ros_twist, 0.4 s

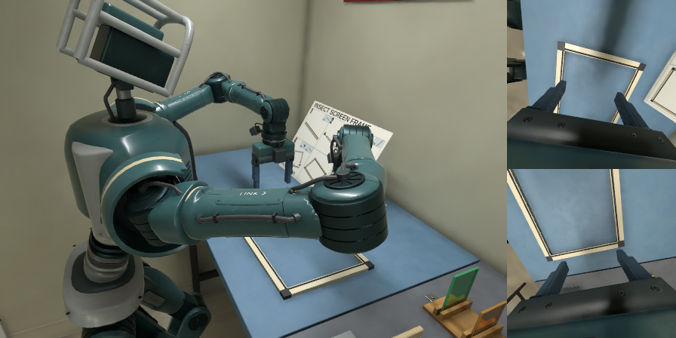R 449 -220 991, 0 0 -100, 100 1 0, 89. L 392 25 993, 0 -2 -100, 100 1 0, 90. Base. Camera 7 -715 1436, 36 82 -44, 92 -40 1

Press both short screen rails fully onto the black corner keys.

right_twist: {linear: {x: -0.015, y: -0.037, z: 0.002}, angular: {x: 0.00, y: 0.00, z: 0.00}}
right_gripper: {position: 0.089}
left_twist: {linear: {x: 0.000, y: 0.000, z: 0.000}, angular: {x: 0.00, y: 0.00, z: 0.00}}
left_gripper: {position: 0.090}
cmd_vel: {linear: {x: 0.000, y: 0.000}, angular: {z: 0.000}}
